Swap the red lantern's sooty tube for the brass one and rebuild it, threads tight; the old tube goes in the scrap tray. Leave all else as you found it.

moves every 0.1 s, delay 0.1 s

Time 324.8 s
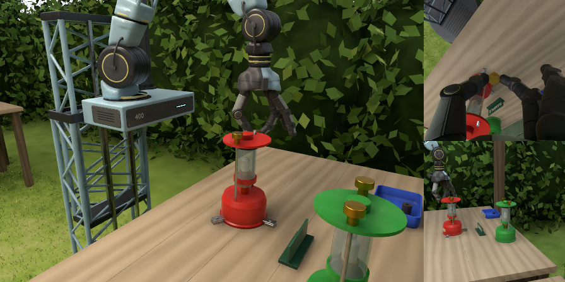C518 R531558456501600501599499513020t500477675i530602673m500520677r470598675e466400494

R496469480500461500500i500496502
R497471479500462500500
R497473480500463501500
R497475481500463500500
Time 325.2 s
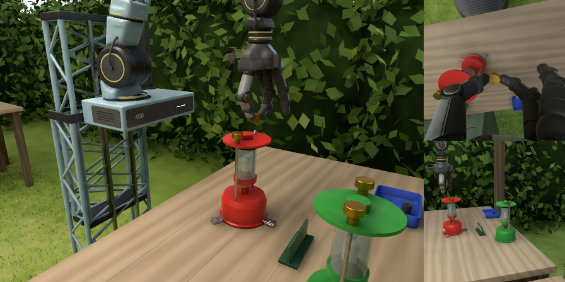C518 R529542446501600500569499573020t500477675i530596676m500520677r470595676e455397492

R497478480500463500500
R496480481500463500500
R497484482500463500500
R497488483500463500500
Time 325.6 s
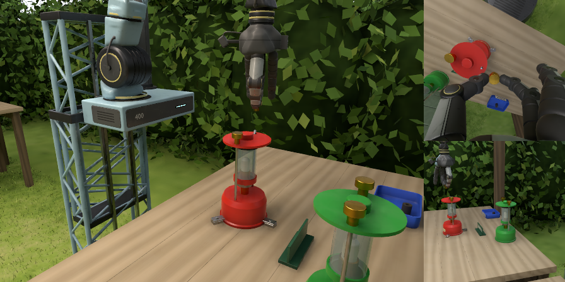C518 R527532437500600500519500598020t500477675i530596676m500520677r470595676e450396492

R498494484500463500500
R497501486500463500500
R498508490500468500500
R499516494500477500500
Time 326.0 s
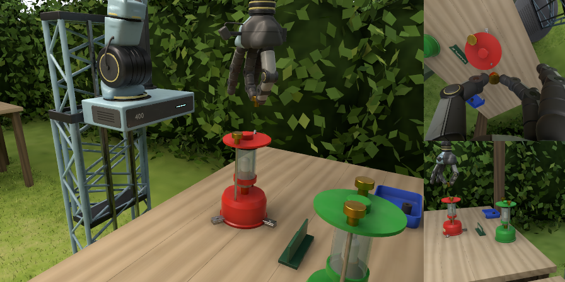C518 R526529430499600500463499593020t500477675i530596676m500520677r470595676e450396489

R500518498499486500500e511503496
R500515499
R499509501
R499506500
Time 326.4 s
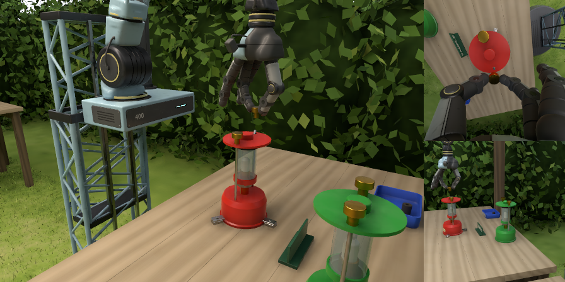C518 R526535428499600500442500581020t500477675i530596676m500520677r470595676e454397487

hold
R500501500
hold
hold
